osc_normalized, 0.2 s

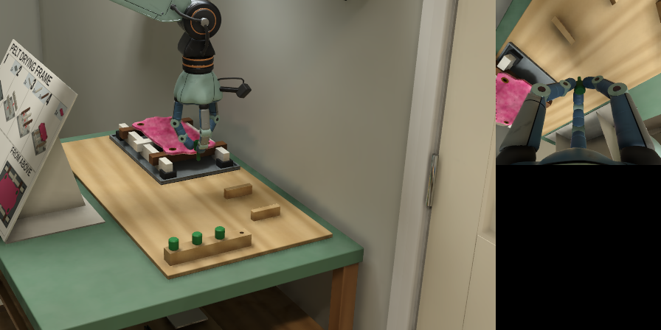R 636 -128 129, 1 -1 -100, -94 -33 0, 13, tips 0 -13 147, 14 8 147, -12 7 147. Base. Camera -61 -1477 732, 47 79 -39, 86 -51 3

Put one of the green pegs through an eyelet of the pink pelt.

[0.029, 0.301, -0.003, 0.000, 0.000, 0.000, 0.99, 0.000, 0.000, 0.000, 0.000, 0.000, 0.000, 0.000, 0.000, 0.000, 0.000, 0.000, 0.000]
